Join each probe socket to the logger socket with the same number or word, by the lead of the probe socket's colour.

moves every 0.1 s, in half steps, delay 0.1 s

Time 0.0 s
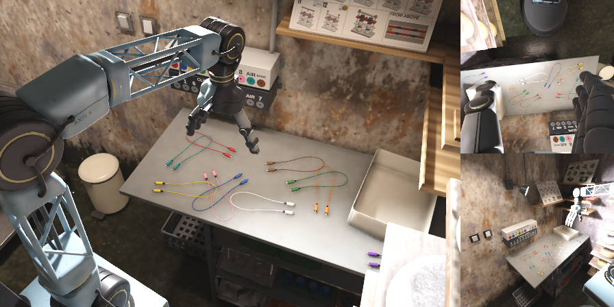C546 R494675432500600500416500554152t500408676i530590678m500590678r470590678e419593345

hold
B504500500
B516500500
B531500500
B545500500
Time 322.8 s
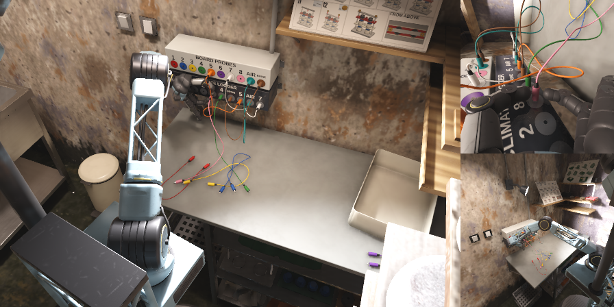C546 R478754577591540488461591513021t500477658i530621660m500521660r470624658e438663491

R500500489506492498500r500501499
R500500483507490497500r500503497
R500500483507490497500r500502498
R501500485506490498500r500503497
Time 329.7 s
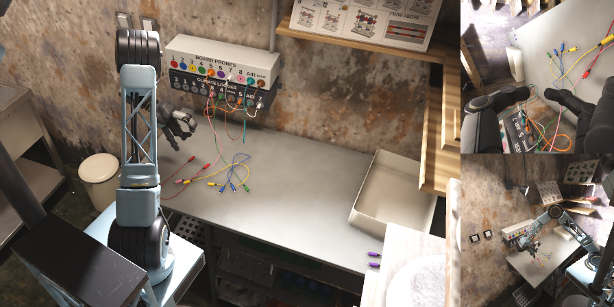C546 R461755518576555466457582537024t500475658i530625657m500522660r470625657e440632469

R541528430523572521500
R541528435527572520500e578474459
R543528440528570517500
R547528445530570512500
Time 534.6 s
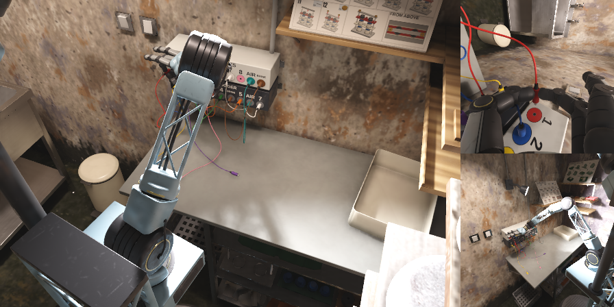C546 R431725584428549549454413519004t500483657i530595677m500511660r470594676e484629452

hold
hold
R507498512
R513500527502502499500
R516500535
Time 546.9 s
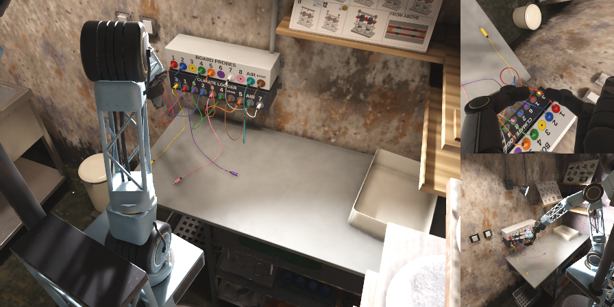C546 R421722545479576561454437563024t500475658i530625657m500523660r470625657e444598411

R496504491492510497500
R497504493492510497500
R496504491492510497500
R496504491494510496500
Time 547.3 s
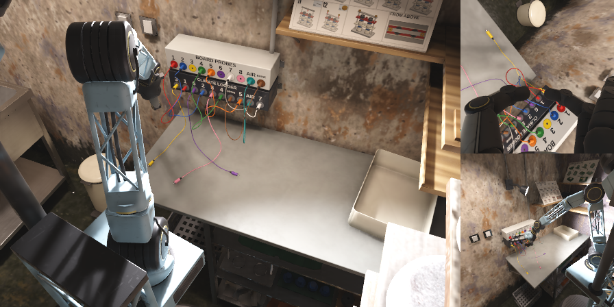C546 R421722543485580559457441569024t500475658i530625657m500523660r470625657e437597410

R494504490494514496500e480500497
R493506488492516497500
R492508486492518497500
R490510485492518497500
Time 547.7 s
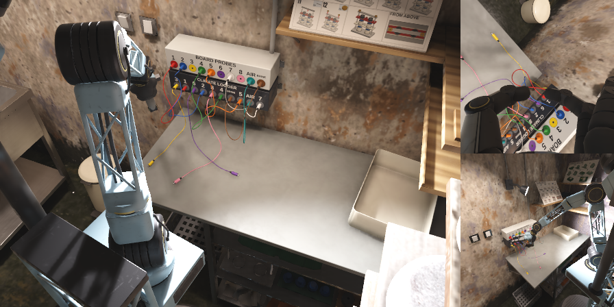C546 R420723541492583556463446575024t500475658i530625657m500523660r470625657e433597409

R489510483492520497500e480502499
R492508484491520499500e485502499
R492508486491518499500e484502502
R487512484490522497500e479502506
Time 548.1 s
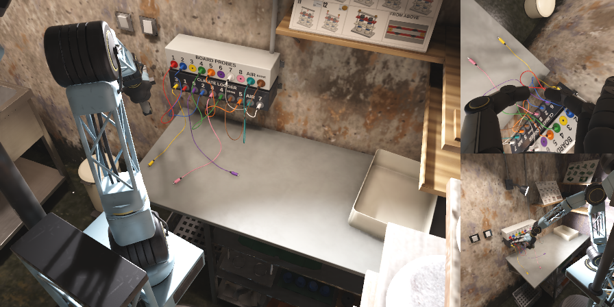C546 R418725537501586551473451583024t500475658i530625657m500523660r470625657e428598409

R482520477489530498500
R480524471489538498500
R479526468487544499500
R474536465486554501500
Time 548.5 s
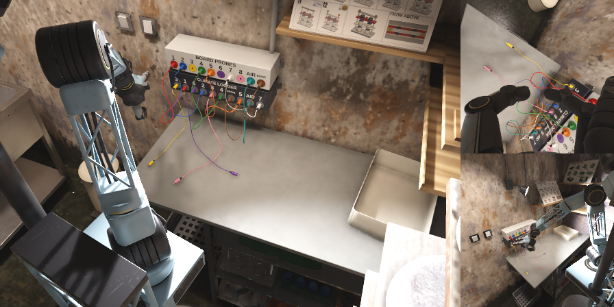C546 R415729533511589543490458590024t500475658i530625657m500523660r470625657e423598411

R472546462483564505500
R474554465483570505500
R478556472483574507500
R481558479487574510500
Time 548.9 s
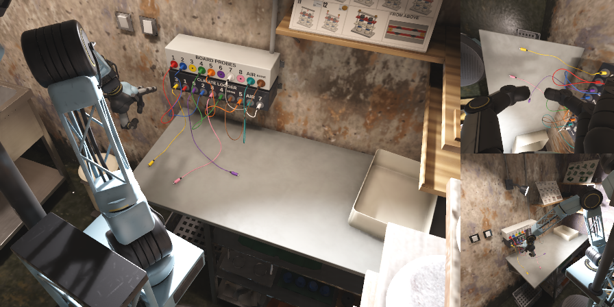C546 R410738525525594525531468590024t500475658i530625657m500523660r470625657e413602418

R486558486489572511500
R489558489492572512500e457538555
R492562490494572511500
R491568493496572512500
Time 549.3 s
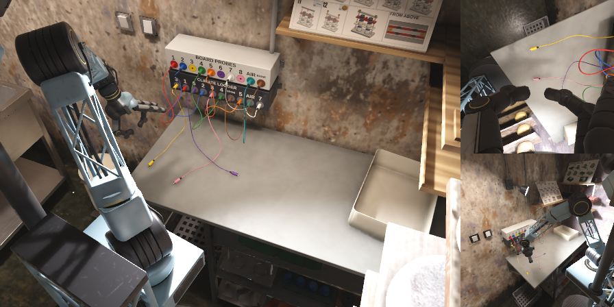C546 R407750521526597503575478562024t500475658i530625657m500523660r470625657e403610430

R494570496498572511500
R495576498499572513500
R496582501501572514500
R501586508503568514500
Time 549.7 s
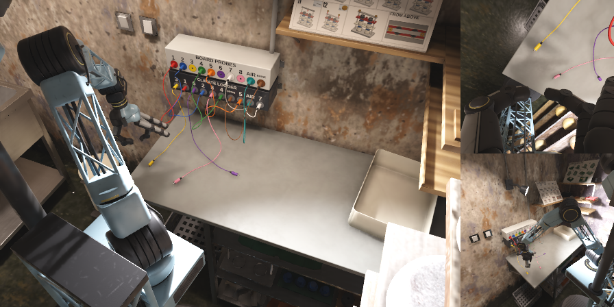C546 R405765519516598490598486515024t500475658i530625657m500523660r470625657e397618441

R503584514504560511500
R506574515505550509500
R506562515507538506500
R504546511506528504500
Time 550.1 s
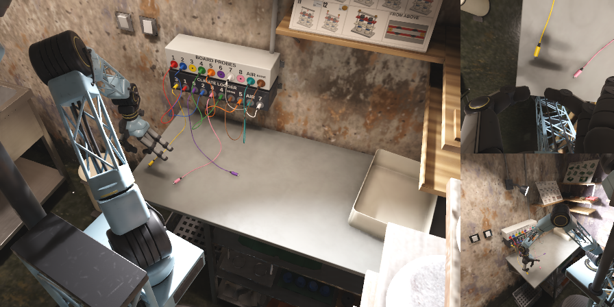C546 R405782522503599488595493471024t500475658i530625657m500523660r470625657e396627453

R503534507503520503500
R502518506503510501500
hold
hold
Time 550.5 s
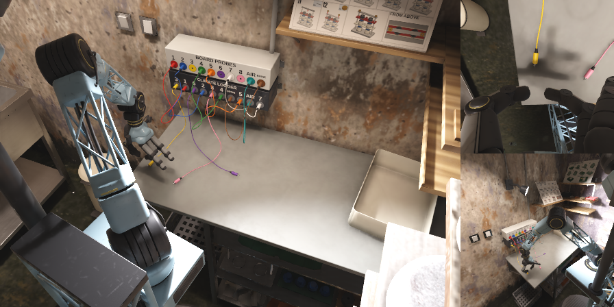C546 R405790524500600490590496456024t500475658i530625657m500523660r470625657e396631458

hold
R508514516504504500500
R518530534508508499500
R522548545509510496500
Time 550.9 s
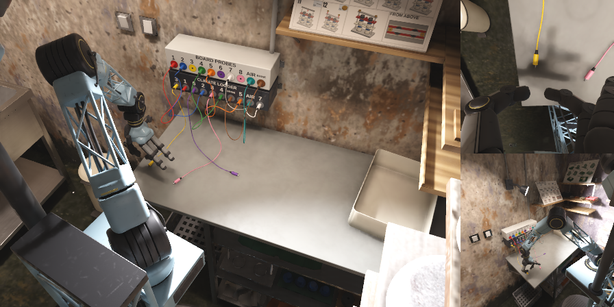C546 R406791525500600492589497455024t500475658i530625657m500523660r470625657e396632458

R521558543509508496500
R514564531507506497500
R509562518506504498500
R502550506
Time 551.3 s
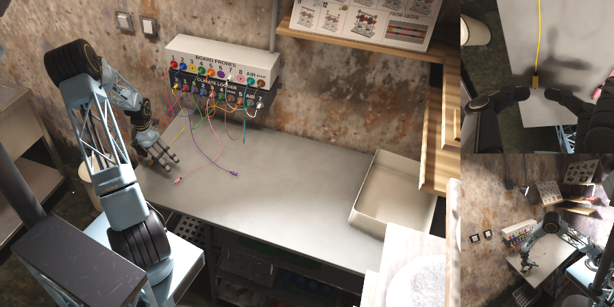C546 R410802533502600497586497450024t500475658i530625657m500523660r470625657e395641467

R500538500
R502526499
R502520499
hold
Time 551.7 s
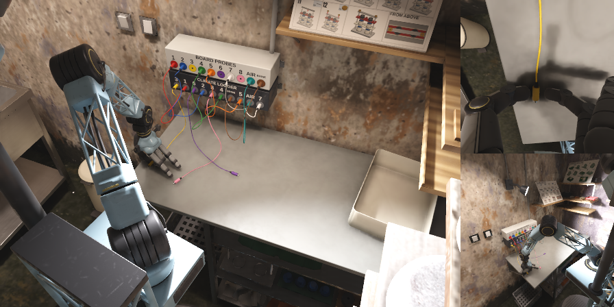C546 R410811534502600498586497449024t500475658i530625657m500523660r470625657e395646471

hold
hold
Rt500503501m500497500
Rt500504501m500495500
hold
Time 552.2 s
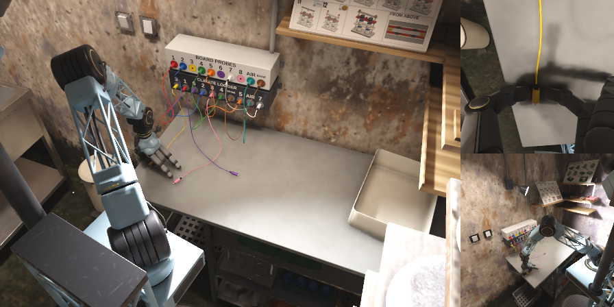C546 R410812534502600499586498449023t500476657i530625657m500522660r470625657e395647472

Rt500504500m500495500
Rm500495500
Rt500503500m500495500
Rt500503500m500495500
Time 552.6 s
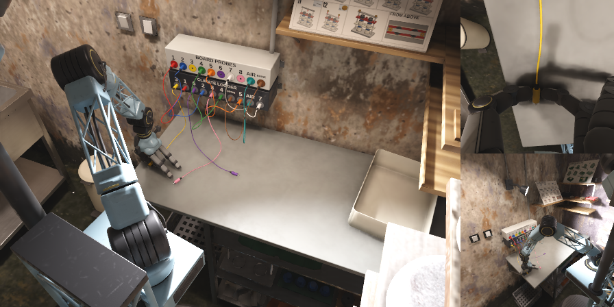C546 R410812534502600499586498449013t500480657i530625657m500516660r470625657e395647472

Rt500500501m500499500
Rt500505497i500498502m500490494r500497503
Rt500511493i500495505m500480487r500493506
Rt500517489i500491508m500472480r500493506
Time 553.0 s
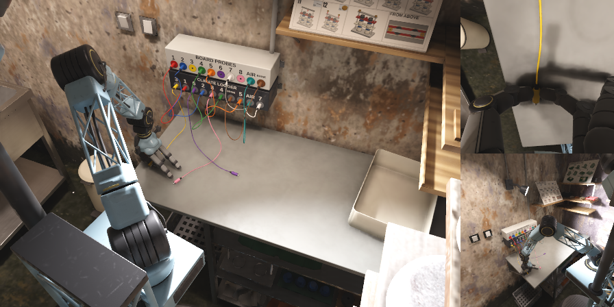C546 R410812534502600499586497449008t500482657i530624658m500513659r470624658e395647472

Rt500516490i500491507m500475482r500493506
R500500500t500517490i500492506m500474482r500492506
Ri500492506r500492506
Ri500492506r500492506
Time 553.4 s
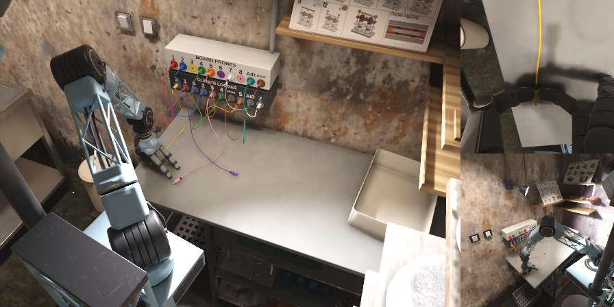C546 R411812534503600498586497449005t500483656i530617664m500511658r470617664e395647472

Ri500492506r500492506
hold
R497498499i500492505m500473482
R496488495
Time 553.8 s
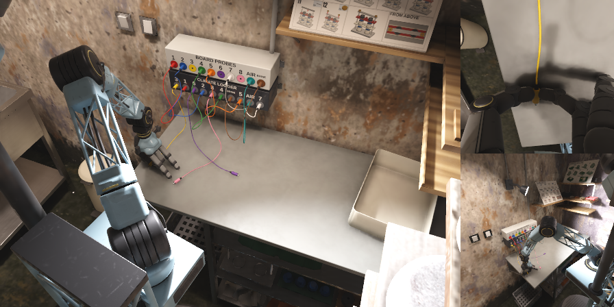C546 R411812534504600498586496449005t500483656i530614666m500511659r470615666e394647472

R493474488
R492456480t500517490i500492505r500496502
R487434462499496503500i500492505r500498501
R479410442496486501500
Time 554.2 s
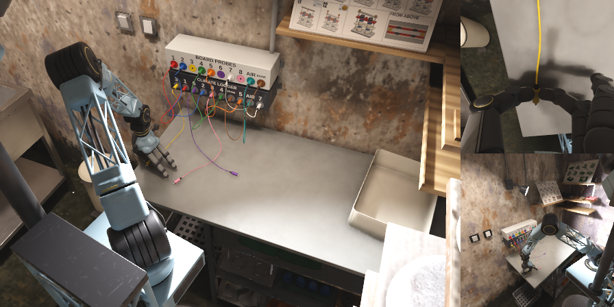C546 R409805531503600499586497449005t500483656i530606671m500511659r470608670e394643468

R480392433494472500500r500495503
R488378440490458497500
R499380460488444496500
R504388473485432495500
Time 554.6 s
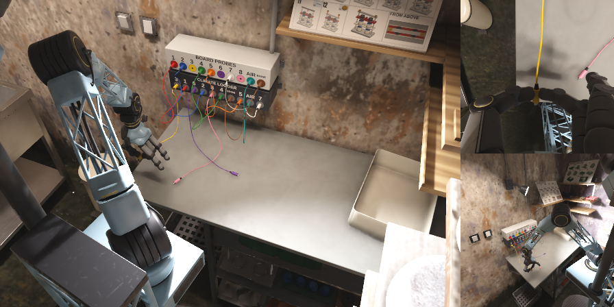C546 R406783518504600495596495471005t500484656i530600674m500511659r470604673e396626451

R508398482486424492500
R510406487487422490500
R512414491491424488500
R516420496497424486500
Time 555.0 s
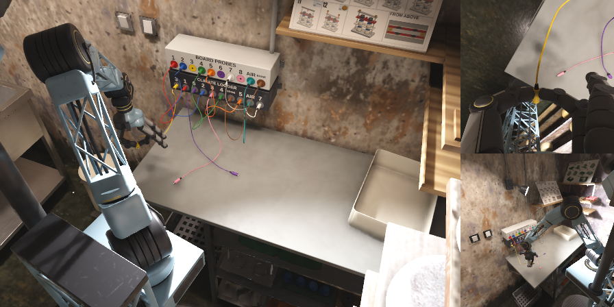C546 R407762515512599491597490524005t500484656i530600675m500511659r470603673e402614438

R520424503501424487500
R524428506503424486500
R526432511508426486500
R527436515510426487500
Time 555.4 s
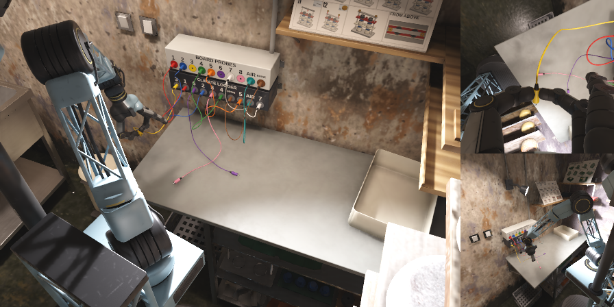C546 R412747516523597503568482571005t500484656i530600675m500511659r470603673e408607426

R528440517513426490500
R530444523518428491500
R532448526521432494500
R529454531523436498500
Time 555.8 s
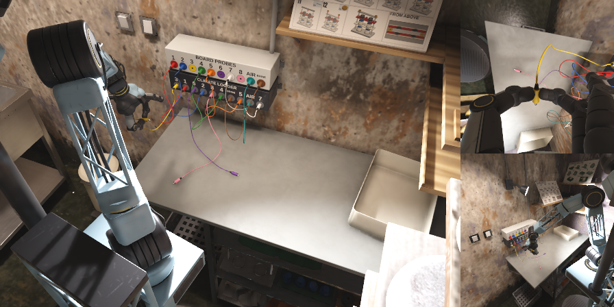C546 R418734521522594526521469593005t500484656i530600675m500511659r470602673e419600413

R529460531522442500500
R525472527518458502500
R518482519512472504500
R513488516510478505500
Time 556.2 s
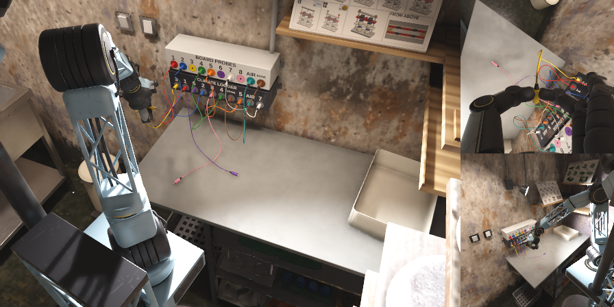C546 R423727527509589545487457589005t500484656i530600675m500511659r470602673e428596404

R513488516510478505500
R517488515512478504500
R514488514512478504500
R511492513510482505500
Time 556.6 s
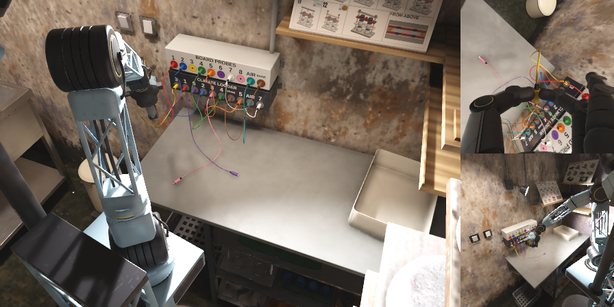C546 R425724530499585552475449582005t500484656i530600675m500511659r470602673e432596402

R511494511508486505500
R508496510508488505500
R507496508508486505500
R508496510508486505500e512500504
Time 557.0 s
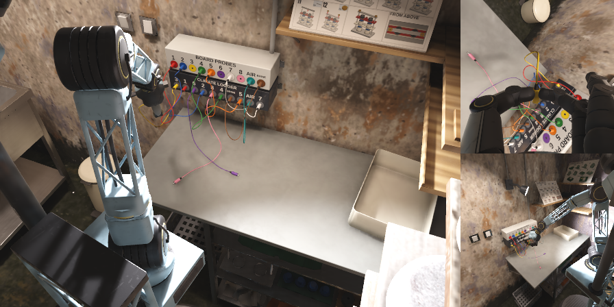C546 R427723533490582557468443576005t500484656i530600675m500511659r470602673e436596402

R510496509508488505500
R506496510508488505500
R510496509508488505500
R510496509508486505500
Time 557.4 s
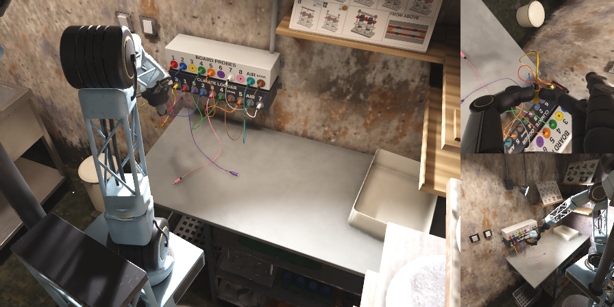C546 R429723535483578560464438570005t500484656i530600675m500511659r470602673e439596403

R508496510508486505500
R511496511512486508500
R511494513514484509500
R517494515515484511500
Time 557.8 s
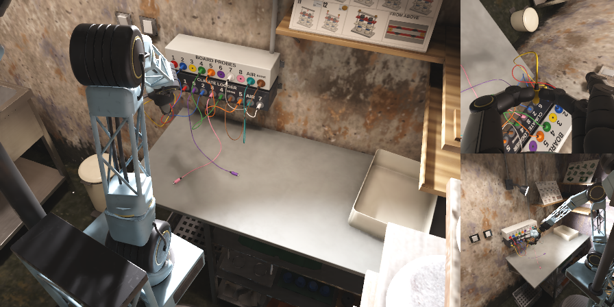C546 R431722537473573563461432561005t500484656i530600675m500511659r470602673e443596405

R514496514515484511500
R514498514515486511500
R514496514515486511500
R518496519519480516500e545518545
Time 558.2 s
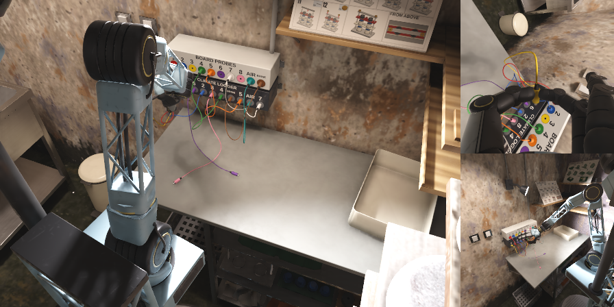C546 R433721540461563567460423549005t500484656i530600675m500511659r470602673e447598409

R524496529527472526500
R534498538532470533500e579546592
R532504539530472533500e567554605
R525508535528476532500e560560605
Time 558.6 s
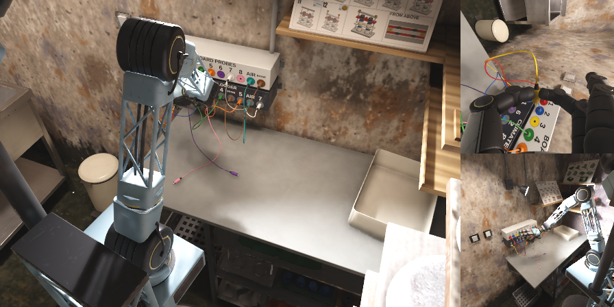C546 R438719547439541568468409527005t500484656i530600675m500511659r470602673e459603422

R522510534525476531500e567568600
R529518542522480528500
R538532569514486520500
R539540590507492512500
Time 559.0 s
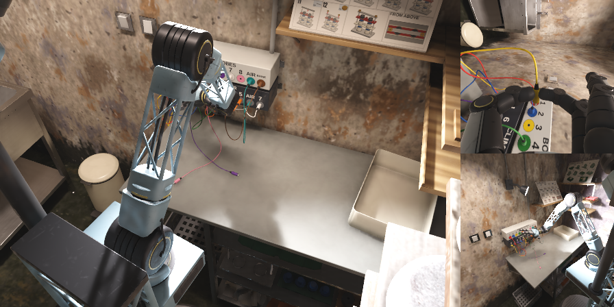C546 R443721555423516562485401507005t500484656i530600675m500511659r470602673e472616442

R537534589
R530522572
R520510552t500518490m500472481r500499500
R513504538
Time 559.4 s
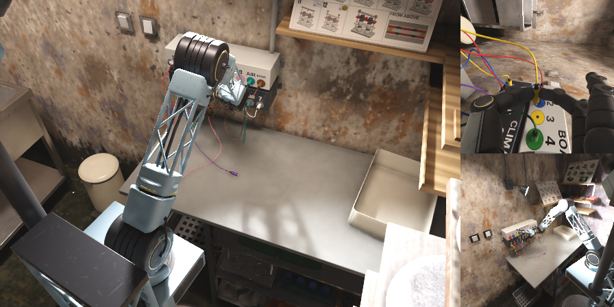C546 R450727572421512560488401505005t500484656i530600675m500511659r470602673e481631456

R507500519r500498501
R503500503m500471480r500497501
hold
R500500500
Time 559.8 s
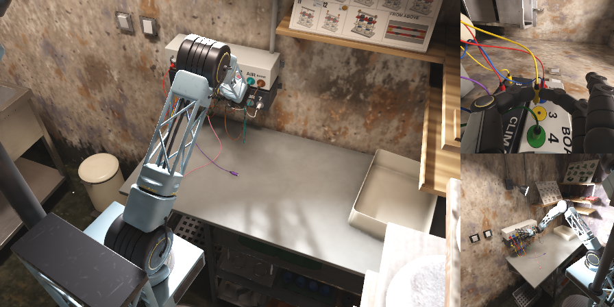C546 R452728576421513560488401505004t500484657i530600675m500512660r470599674e482634459

Rt500518489r500496501
hold
hold
R506492515
R513486527502500499500e495506508
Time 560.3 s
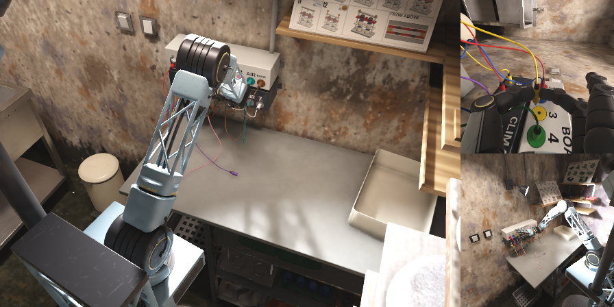C546 R452728576421513561488401505004t500484657i530600675m500512660r470595676e482634459

R512486532
R509492529
R505496524
R503500518500502500500
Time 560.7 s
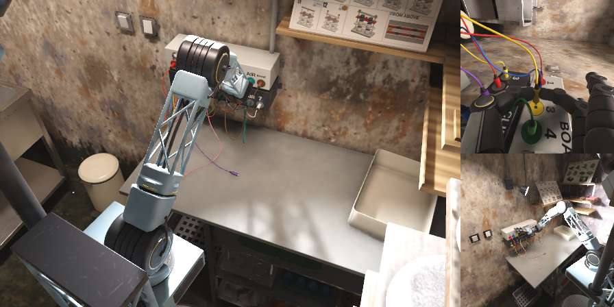C546 R454725582421513560488401505004t500484657i530600675m500512660r470594676e482636461

R499502515
R498500511
R498500511
R497500510
